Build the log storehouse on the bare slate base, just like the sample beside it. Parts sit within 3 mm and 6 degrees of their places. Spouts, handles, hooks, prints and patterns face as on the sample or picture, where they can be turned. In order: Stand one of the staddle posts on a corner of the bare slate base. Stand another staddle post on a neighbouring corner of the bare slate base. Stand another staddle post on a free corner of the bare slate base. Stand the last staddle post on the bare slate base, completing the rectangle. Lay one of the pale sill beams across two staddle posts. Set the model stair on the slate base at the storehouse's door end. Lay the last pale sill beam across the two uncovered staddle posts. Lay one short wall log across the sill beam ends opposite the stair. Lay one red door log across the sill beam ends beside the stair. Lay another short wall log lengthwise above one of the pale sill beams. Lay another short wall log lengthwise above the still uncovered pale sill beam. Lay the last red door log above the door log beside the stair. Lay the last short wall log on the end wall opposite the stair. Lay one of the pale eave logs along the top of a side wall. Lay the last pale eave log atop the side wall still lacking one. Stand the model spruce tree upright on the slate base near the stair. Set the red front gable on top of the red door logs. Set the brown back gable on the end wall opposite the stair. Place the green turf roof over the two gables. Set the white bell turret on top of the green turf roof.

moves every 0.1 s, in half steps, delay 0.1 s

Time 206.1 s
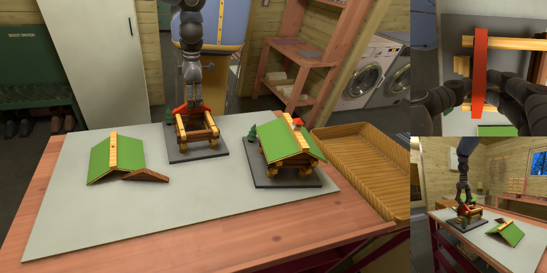C541 R495611428501600499524499403013t500482676i515517678m485518678e393487432

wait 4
R503500503
hold
hold
Rt500507497i500495498m500495498
Rt500502499i500498499m500498499
Rt500499500i500501500m500501500
Rt500498500i500502500m500502500
Rt500497500i500503500m500503500
Rt500496500i500504500m500504500
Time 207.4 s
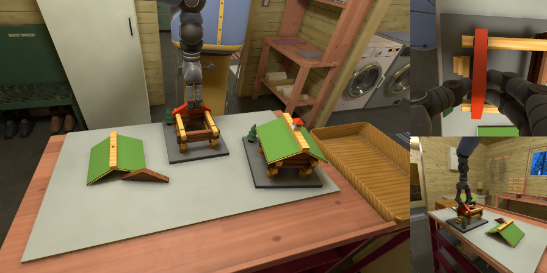C541 R495611428502600499524499403016t500480676i515519678m485519678e393487432

Rm500503500
hold
R504494501t500499500
R502480501t500499500i500501500
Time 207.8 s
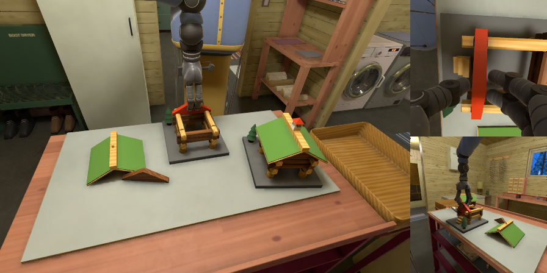C541 R495611428502600499524499403024t500476676i515523678m485523678e393487432

R502464501
R499452498
R494448490t500496500i500503500m500504500
R481466468e479480517
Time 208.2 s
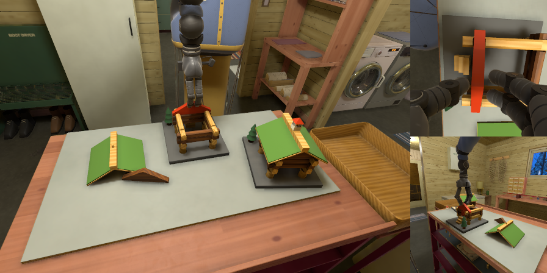C541 R495605427502600499524499403025t500475676i515523678m485523678e392483433

R469486444500504500500e473492518
R460502423500508500500e471508515
R454510414499510502500e472516511
R451516411499512502500e475518510
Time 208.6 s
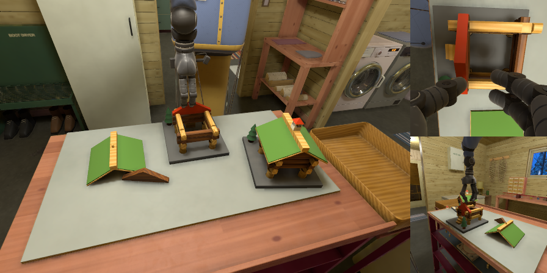C541 R489601416502600499522499402032t500472677i515526678m485526678e387481436

R451516413499512502500e480516507
R451518413498512501500e482518506
R452520413498512501500e489520501
R452524413498512501500e497524497
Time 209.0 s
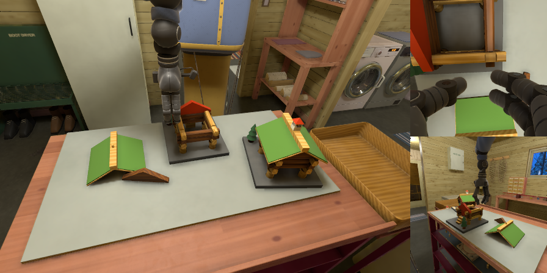C541 R478605397501600500513500401032t500472677i515526678m485527678e383484438

R452528413498512501500e502524494
R452534415498512501500e504530491
R454536416498512501500e509530488
R460538425498510501500e514534485
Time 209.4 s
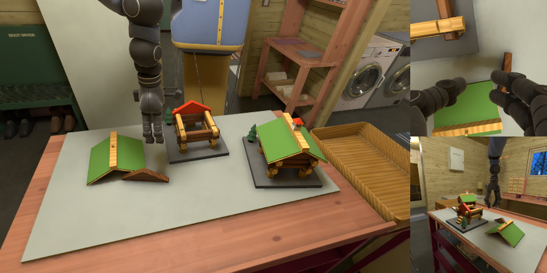C541 R467612377501600500504500400032t500472677i515526678m485527678e383488437

R467544438498510501500e516532486
R477546455e514534487
R487542472498504501500
R495536488
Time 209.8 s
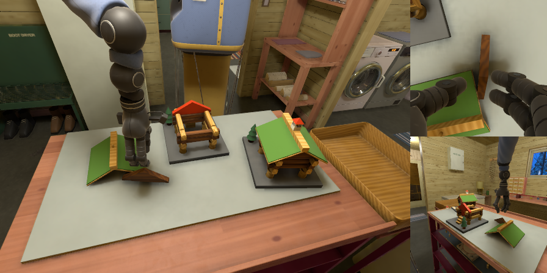C541 R459621363500600500498500400032t500472677i515526678m485527678e386494434

R501526498
R501514504
hold
hold
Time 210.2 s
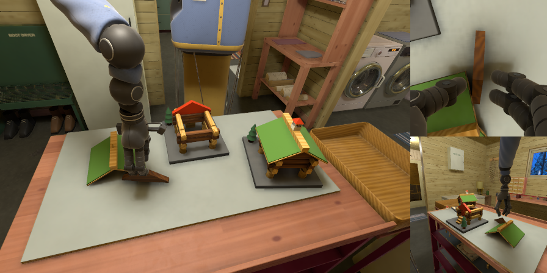C541 R458627361500600500497500400032t500472677i515526678m485527678e387499433

R504496501
R504498501
R504508501
R501520502500498500500
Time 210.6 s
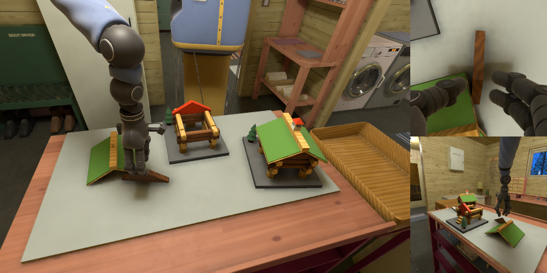C541 R458628361500600499497499400032t500472677i515526678m485527678e387499433

R501530502
R501534502t500504500i500496500m500497500
R501530502t500505500i500495500m500496500e508522494
R501522502t500505500i500495500e510514494
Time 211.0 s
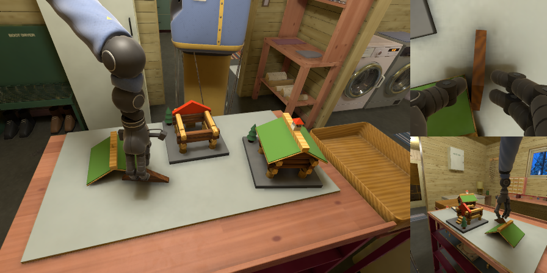C541 R458634361500600499498499400031t500472676i515525678m485526678e388503432

R502510501t500505500i500495500m500496500
R503506503t500505500i500495500m500496500
Rt500505500i500495500m500496500
Rt500505500i500495500m500496500
